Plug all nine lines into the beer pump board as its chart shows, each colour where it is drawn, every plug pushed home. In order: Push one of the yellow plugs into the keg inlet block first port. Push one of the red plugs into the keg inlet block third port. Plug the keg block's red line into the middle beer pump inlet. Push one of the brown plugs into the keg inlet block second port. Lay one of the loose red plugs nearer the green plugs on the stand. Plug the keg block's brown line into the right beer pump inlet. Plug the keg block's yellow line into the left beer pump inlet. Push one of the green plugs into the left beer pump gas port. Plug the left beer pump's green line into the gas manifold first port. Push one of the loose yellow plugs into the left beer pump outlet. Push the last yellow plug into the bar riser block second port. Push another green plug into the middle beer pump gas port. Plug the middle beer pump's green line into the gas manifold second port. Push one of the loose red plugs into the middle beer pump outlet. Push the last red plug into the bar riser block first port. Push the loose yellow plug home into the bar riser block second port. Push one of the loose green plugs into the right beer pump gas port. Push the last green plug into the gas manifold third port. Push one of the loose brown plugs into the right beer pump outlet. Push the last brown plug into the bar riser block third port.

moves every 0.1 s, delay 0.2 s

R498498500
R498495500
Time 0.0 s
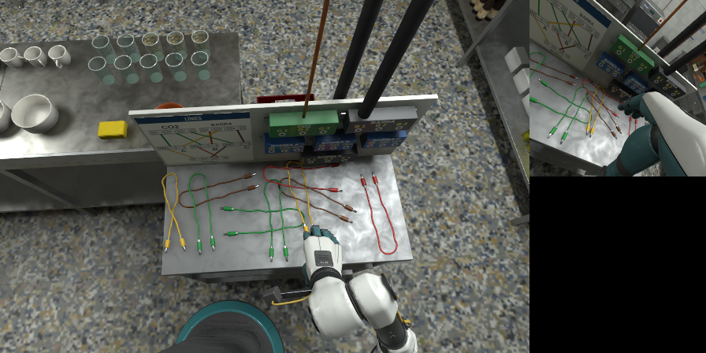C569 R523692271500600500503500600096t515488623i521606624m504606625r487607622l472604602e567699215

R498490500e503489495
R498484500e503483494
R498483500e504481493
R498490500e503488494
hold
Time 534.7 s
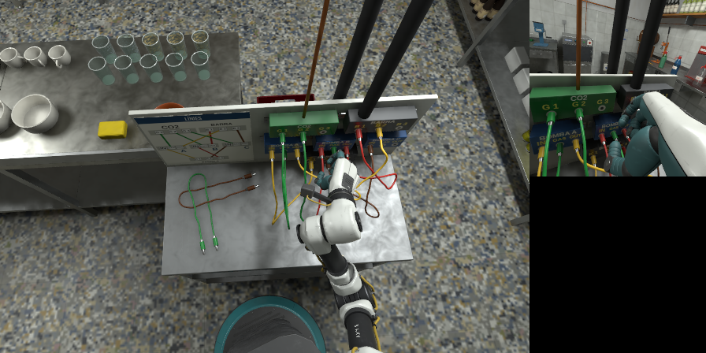C569 R531703330471584546545469584013t517528606i517567608m506543575r490540566l478539559e548739248

R430513510492468487500
R435515510492469486500
R440516508492469485500
R444518506493469485500
R449520504494469484500
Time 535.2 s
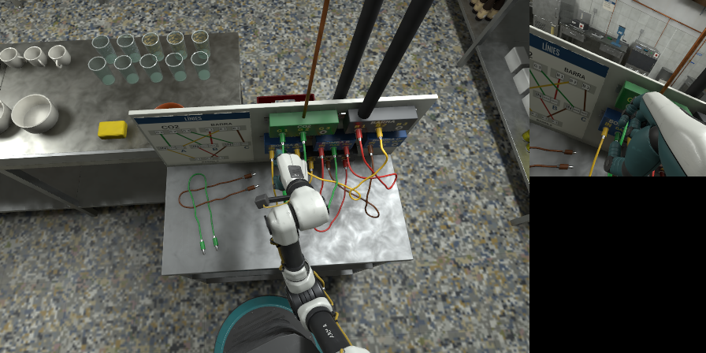C569 R496711332474595518484478596013t517528606i517567608m506543575r490540566l478539559e519732252

R455523501494469484500
R459526499494469485500
R465528497494469486500
R470530495494469486500
R475532493493469486500
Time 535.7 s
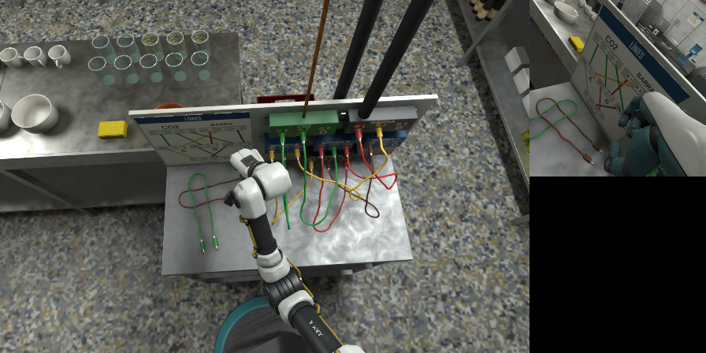C569 R476722333494600500438496579013t517528606i517567608m506543575r490540566l478539559e507723256

R480534491493468487500
R486537490492468488500
R492538489492469489500
R497538487491470491500
R501537486491472493500
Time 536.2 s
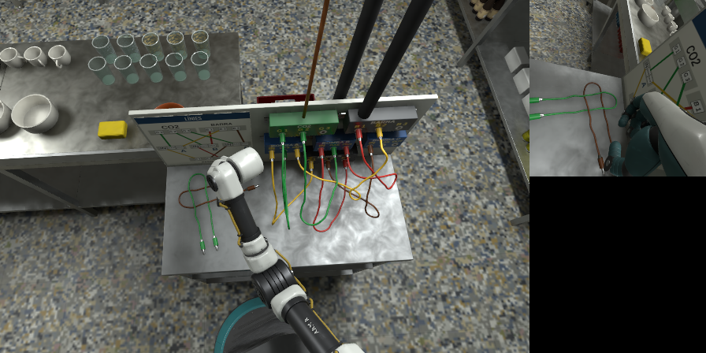C569 R467739329519598491409521535013t517528606i517567608m506543575r490540566l478539559e503717259

R505534486491475494500
R507530487491479496500
R508525488492483497500
R506517491494488498500
R503508494497494499500
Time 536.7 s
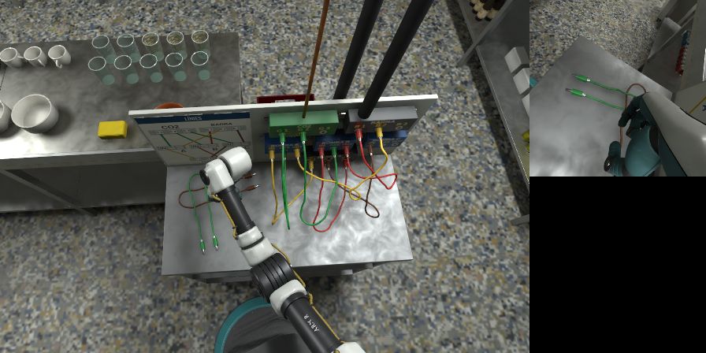C569 R470758323535593487407533488013t517528606i517567608m506543575r490540566l478539559e503714262

hold
hold
hold
B501502505
B504508519
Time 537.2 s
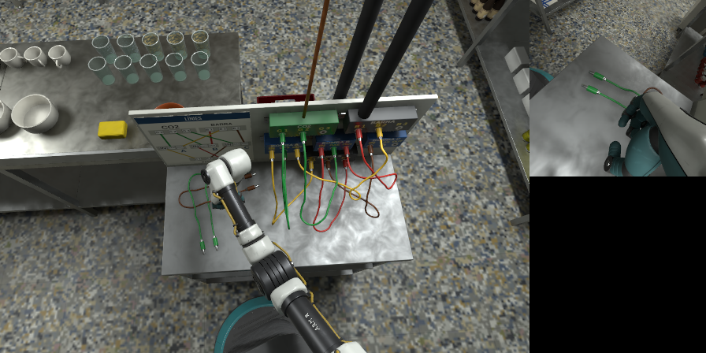C569 R471760322536592487408534482013t517528606i517567608m506543575r490540566l478539559e503713263

B508516537
B510522549
B511523552
B509519543
B505511525
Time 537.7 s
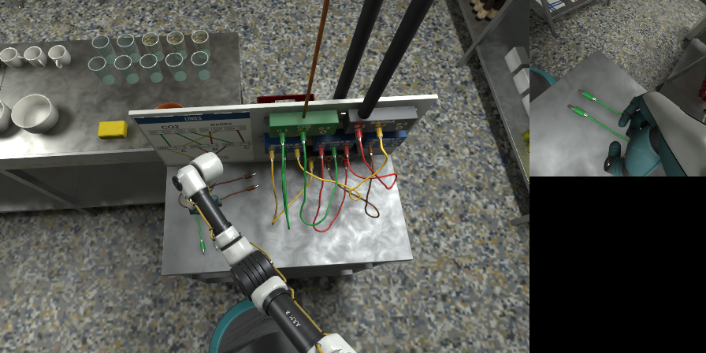C569 R444760316538592492411534470013t517528606i517567608m506543575r490540566l478539559e483713262

hold
hold
hold
hold
hold
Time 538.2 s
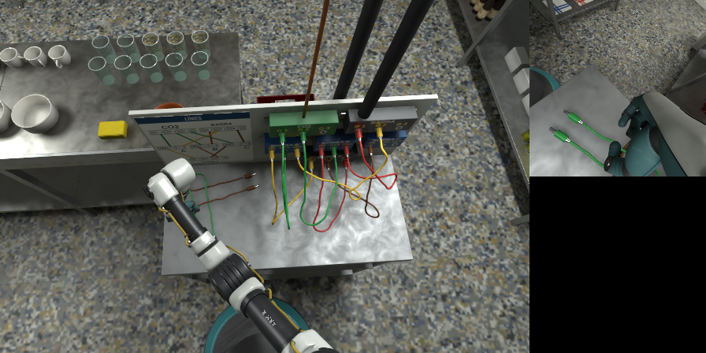C569 R437760313538592493412533466013t517528606i517567608m506543575r490540566l478539559e478714261

hold
hold
hold
hold
hold
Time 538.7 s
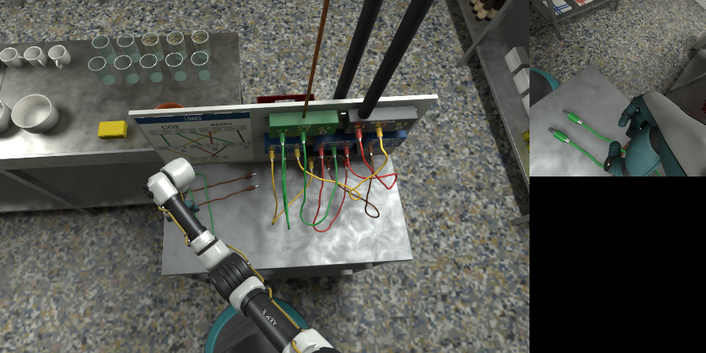C569 R435760314538592493412534466013t517528606i517567608m506543575r490540566l478539559e478713261

R500499498
R501505496496502503500
R503511492491504507500
R506519486486506510500
R508522482484508511500
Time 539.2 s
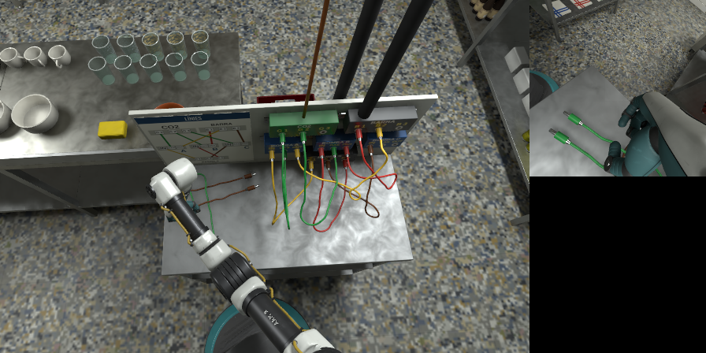C569 R436762312534593487410528466013t517528606i517567608m506543575r490540566l478539559e480715262

R509521478482508512500
R509518478482508511500
R507521482485506508500
R505528487490504505500
R502530491495502503500
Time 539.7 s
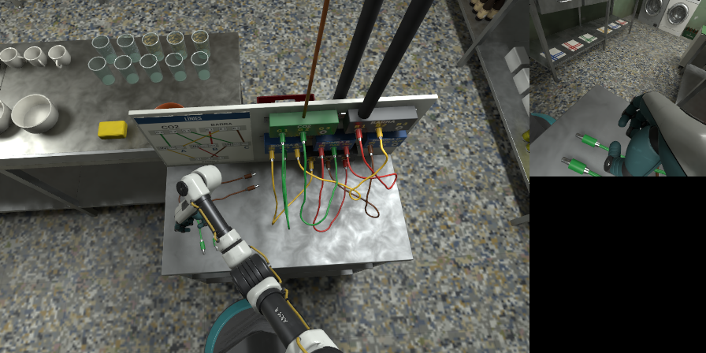C569 R439773302515590459404504473013t517528606i517567608m506543575r490540566l478539559e491724262

R501526494
R500515496
hold
hold
hold
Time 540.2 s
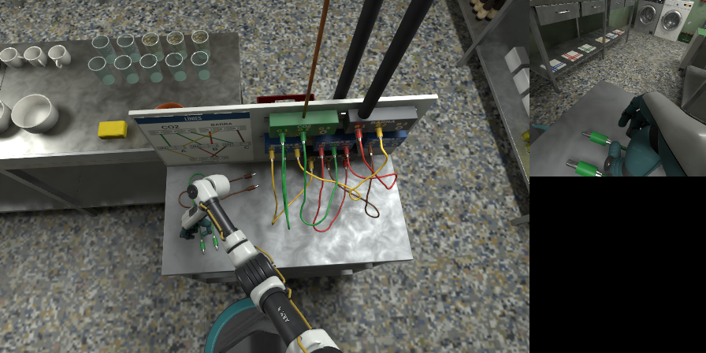C569 R440783300512588454403500475013t517528606i517567608m506543575r490540566l478539559e492724263

R502507487
R503515478
R503519479
R501515491
R499511498
R498506500
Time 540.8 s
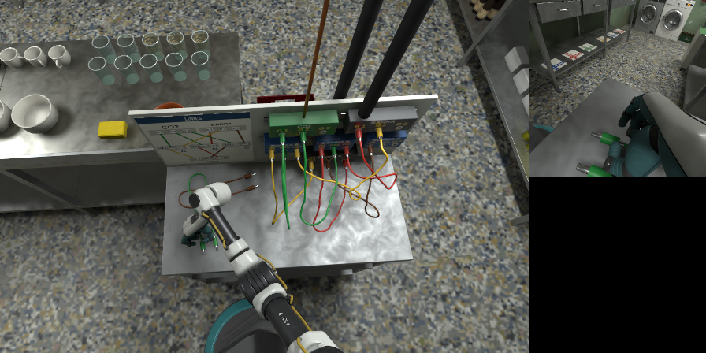C569 R441789294512588455403500475013t517528606i517567608m506543575r490540566l478539559e494729257

R497502499
R498501498
R496501497
R494501497
R492500497
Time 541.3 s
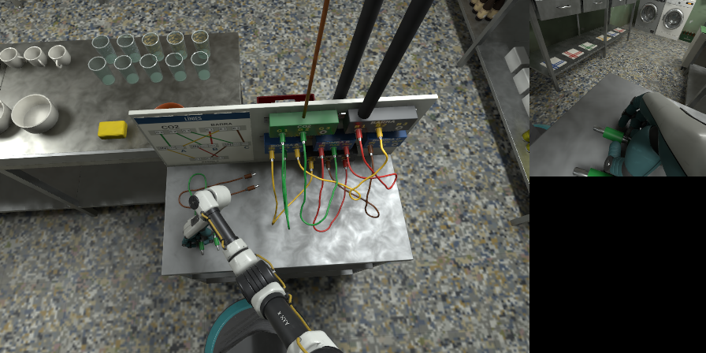C569 R440792294512588454403500475013t517528606i517567608m506543575r490540566l478539559e493727258

R492500497
R496499497
R500498498
hold
hold
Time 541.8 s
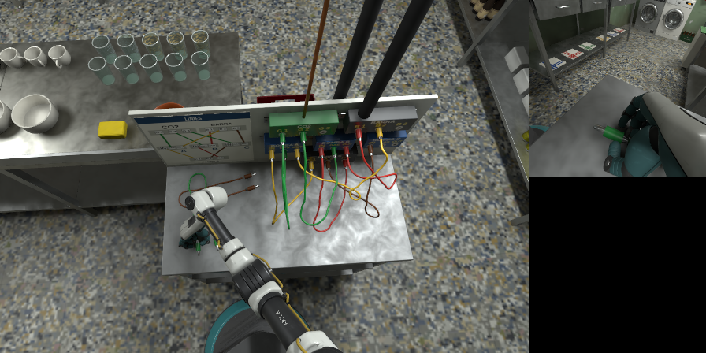C569 R437792293512588455403500475012t518528606i517567607m506543575r490540566l478539559e491726259

hold
R502500500500506500500
R503501500500510500500t500505500i500495500
R504501500500509500500
hold
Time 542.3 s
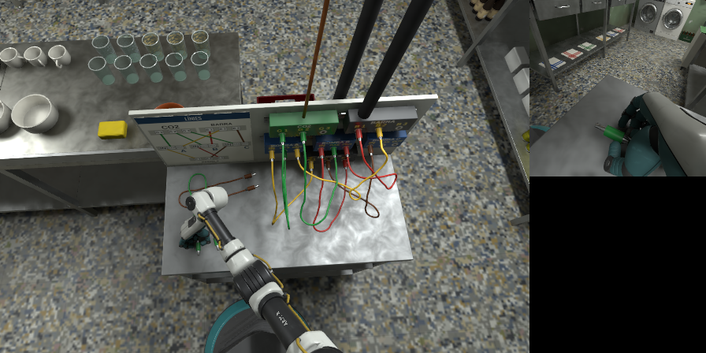C569 R438793294510588454402500479012t518528606i517566607m506543575r490540566l478539559e493729257

Rt500497500i501495500
hold
Ri501495501
Rt500508498i501494497m500500498r500500499l501500499
Rt501517493i502487491m500500497r500500497l501500497
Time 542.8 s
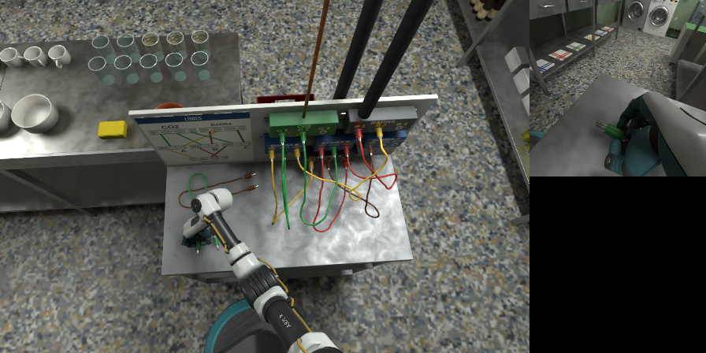C569 R438793294507588454401500485007t518529605i519558607m506543575r490540566l478539559e494730256

Rt503525488i504481486m500500497
R499500498m500500497r500500497l501500497
Rm500500497r500500497l501501497
Ri504480487m500500497r500500497
Ri504480487m500500497r500500497l500500498
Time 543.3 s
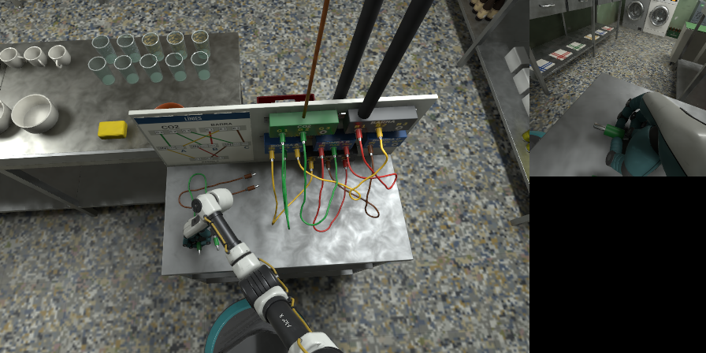C569 R438793294507588454401500485002t518534605i519558607m506544570r490540563l479539556e495730256

Rt503521488m500500497r500501497l500500498
hold
Rm500500497r500501498l500501498
hold
Rm500501498r500501498l500501499
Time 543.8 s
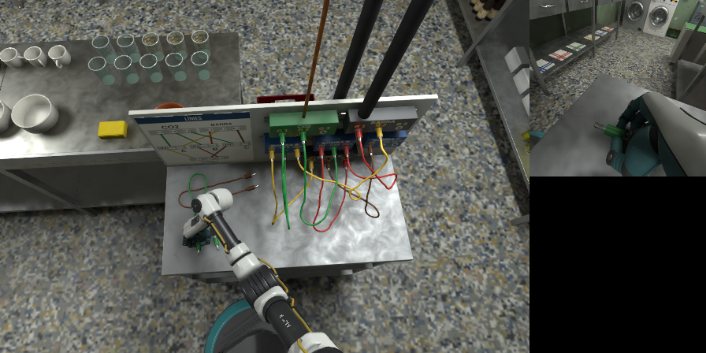C569 R438793294507588454401500485002t518534605i519558607m506544566r490541558l479540553e495730256

hold
hold
R499491500500501500500m500501499r499501499l500501500
R499481503499503500500
R499471508498506501500t502519489i504481487
R500467511497510501500t502515492i503484490m500500499r500501499l500501499
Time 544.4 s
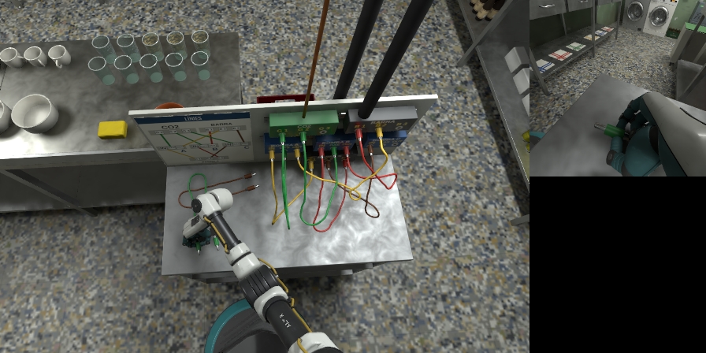C569 R438790294506588453401499486002t518534605i519558608m506545563r490543556l478542551e495731255

R501467514495513501500t501510495i502488493m500500498r500501498
R501466517494515501500t501508496i502489494m500500499r500501499
R502461519493516502500
R503454519493517502500m500500501
R505446517492518503500
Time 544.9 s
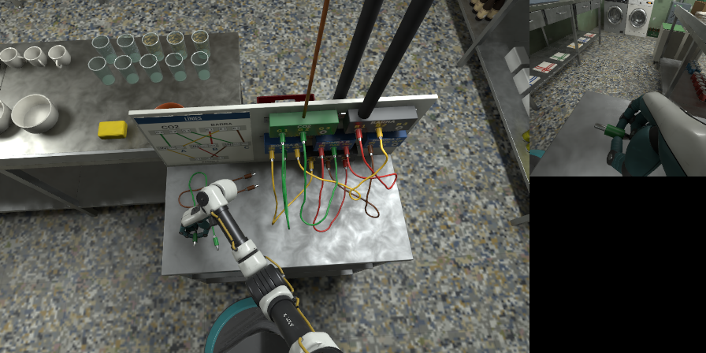C569 R438776301495585447400498505003t517534605i518559608m506545561r490543555l478543550e501732258

R506439516490518504500r500500501
R507433515488518506500t502511495i502487492l501499501
R507430514486518507500t502513494i503485490
R507428513485517509500t503515492i504483488
R507428511485515511500t503518490i505481486
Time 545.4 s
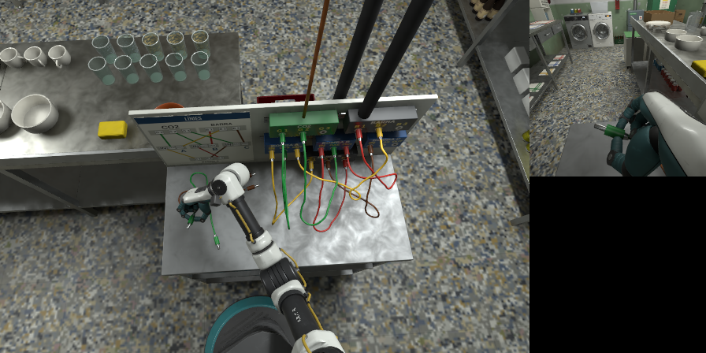C569 R440748310473575439406494535003t517534605i518559608m506545562r490543556l478542551e512731263

R508427509486512512500t503520489i505480486
R508426505487510511500t503520488i505479485
R508425502488508511500
R509426498488506511500t503519490i504480487
R510429494488504511500t503515493i504483490r500500499
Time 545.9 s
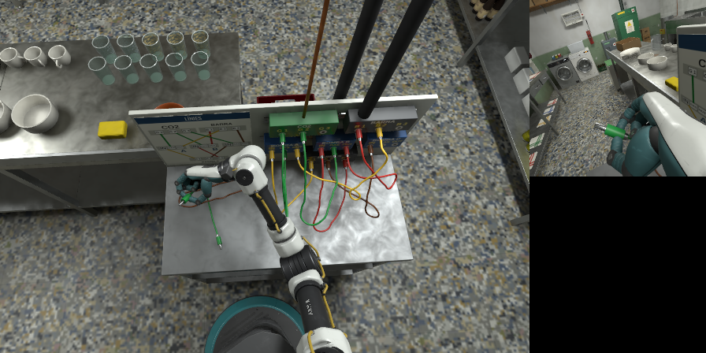C569 R443712314448553433418490556002t517534605i518558607m506545562r490543556l478542551e525725272

R511432490489502511500t503517491i504481487
R510438487491501510500t503519489i505480485
R510443485492499509500t502517491i504481487
R510446482493498508500t503519489i505480485
R510448479493498507500t503519490i505480486
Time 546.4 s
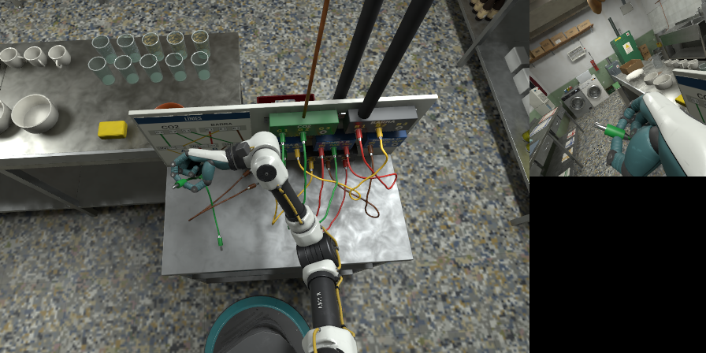C569 R447679311437530429423487562002t518534605i518558608m506545562r490543556l478542551e535717278

R510451475493497505500t502514493i503484489l500501499
R510454471492496504500t502510496i503487493m500500499r500501499
R510459469492495503500t501508497i502489494
R510465469493495502500t501509496i502488493m500499500
R508474474494496500500t502512494i503486491m500500501r500499500l500499501
